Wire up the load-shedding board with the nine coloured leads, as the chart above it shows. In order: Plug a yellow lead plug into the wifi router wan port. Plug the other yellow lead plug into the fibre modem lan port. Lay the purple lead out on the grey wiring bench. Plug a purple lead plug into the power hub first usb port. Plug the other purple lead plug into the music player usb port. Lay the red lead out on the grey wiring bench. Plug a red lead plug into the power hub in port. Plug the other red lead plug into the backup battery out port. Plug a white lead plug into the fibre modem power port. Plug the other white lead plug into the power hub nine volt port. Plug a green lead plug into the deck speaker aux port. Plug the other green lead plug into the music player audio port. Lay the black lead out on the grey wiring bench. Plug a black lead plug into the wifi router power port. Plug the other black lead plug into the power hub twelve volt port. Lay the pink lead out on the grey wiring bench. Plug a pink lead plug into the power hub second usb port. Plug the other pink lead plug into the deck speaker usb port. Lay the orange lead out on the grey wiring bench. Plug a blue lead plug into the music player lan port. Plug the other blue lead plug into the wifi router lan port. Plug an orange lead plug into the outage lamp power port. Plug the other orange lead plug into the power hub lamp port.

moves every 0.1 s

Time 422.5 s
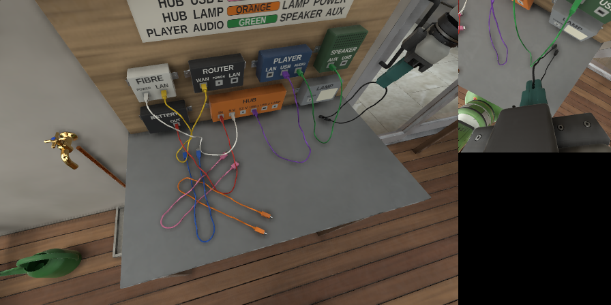C557 R608576359477596517562501579003e636539265 E486557

R492454531505511505500e491475519
R493452524504510504500e492475515
R496455515503507503500e494479510
R498463508503505502500e497483506
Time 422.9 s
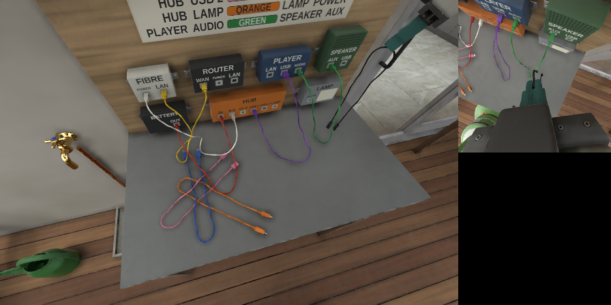C557 R606557368474593526571500571003e632529272 E486557

R500479502e500489501
R499492500
hold
R500501500
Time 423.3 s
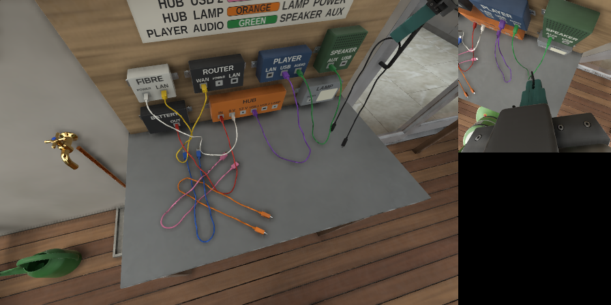C557 R605554369474593527572500569003e632526272 E486557

hold
hold
hold
hold
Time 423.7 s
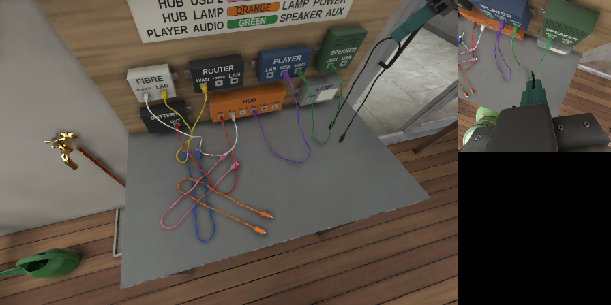C557 R606554369474593527572500570003e632526272 E486557

hold
hold
hold
hold
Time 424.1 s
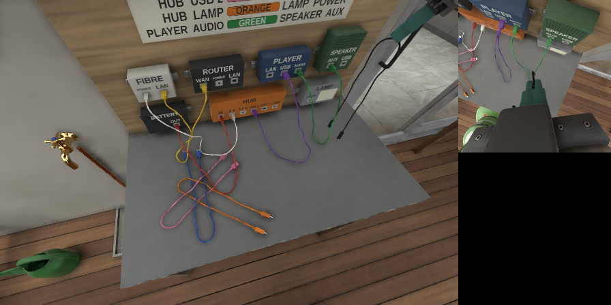C557 R606554369474593527572500570003e632526272 E486557

hold
hold
hold
hold
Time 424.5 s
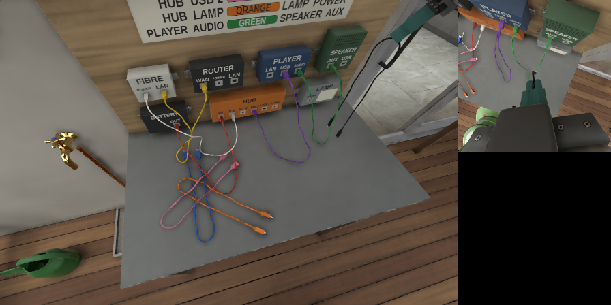C557 R606554369474593527572500570003e632526272 E486557

hold
hold
hold
hold
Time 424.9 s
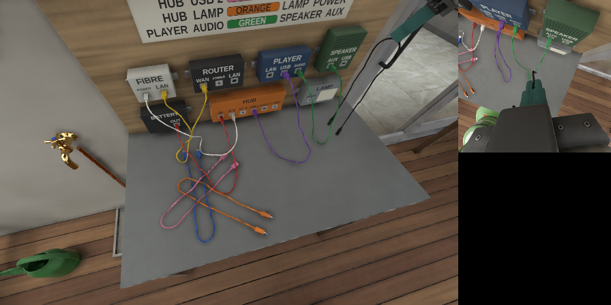C557 R606554369474593527572500570003e632526272 E486557

hold
hold
hold
hold
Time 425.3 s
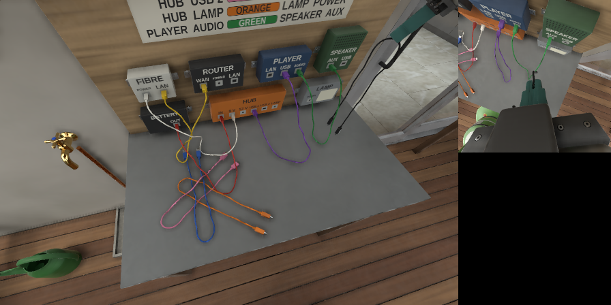C557 R606554369474593527572500570003e632526272 E486557

hold
hold
hold
hold
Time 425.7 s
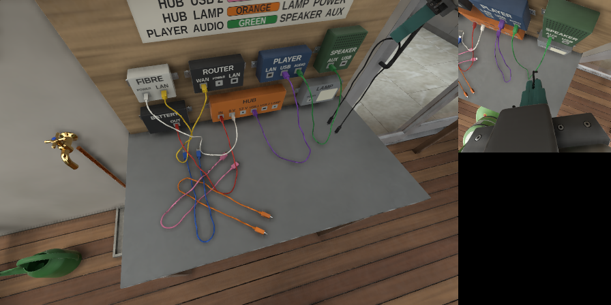C557 R606554369474593527572500570003e632526272 E486557

hold
hold
hold
hold
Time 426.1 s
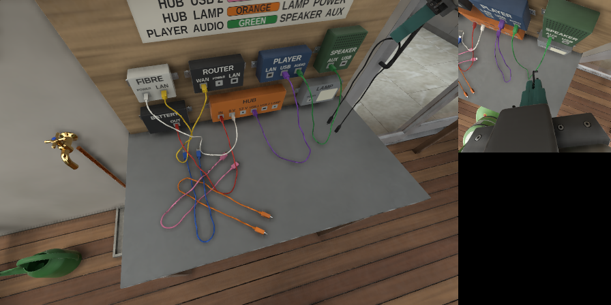C557 R606554369474593527572500570003e632526272 E486557

hold
hold
hold
hold
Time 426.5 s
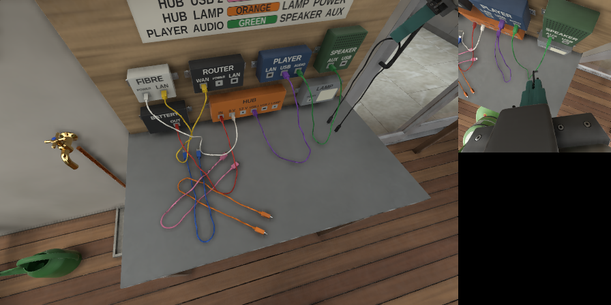C557 R606554369474593527572500570003e632526272 E486557

hold
hold
hold
hold
hold
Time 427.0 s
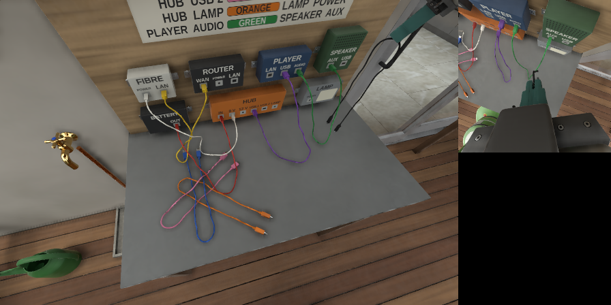C557 R606554369474593527572500570003e632526272 E486557

R501497498
R502495496500501500500
R505492492
R507490489500502500500
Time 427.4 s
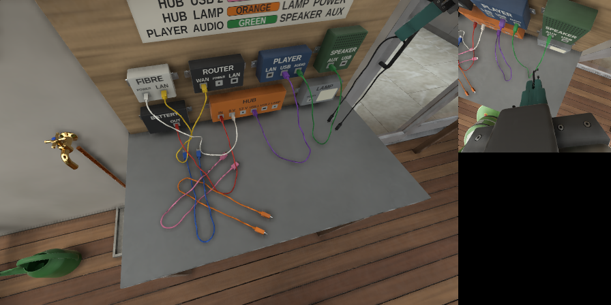C557 R606552367474593527572500569003e633526271 E486557

R511488484
R513488480500503500500
R517489475500503500500
R519491471499504501500e516500474
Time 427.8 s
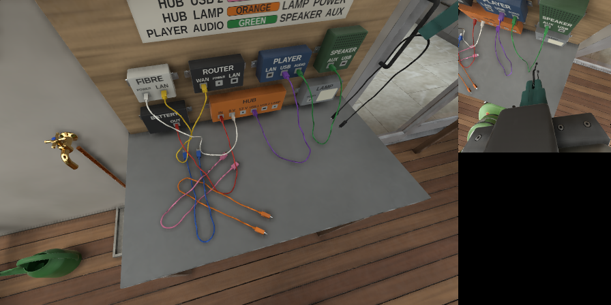C557 R613547358476593529576499565003e638525263 E486557

R520495469499504501500e517500470
R520499468500504500500
R517505468500505500500
R514511469499506500500
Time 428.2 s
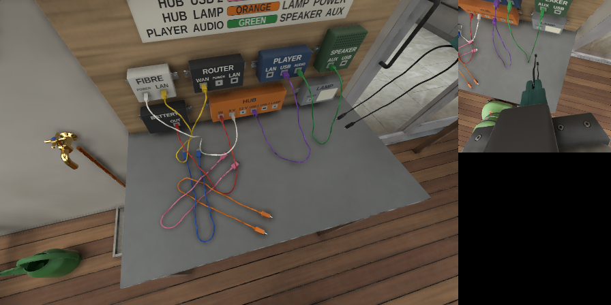C557 R621548344478593530580500560003e645527250 E486557

R509517471499506500500
R502522473499505499500e508515471
R493528476498505499500e505517477
R486531479498506499500e503517481
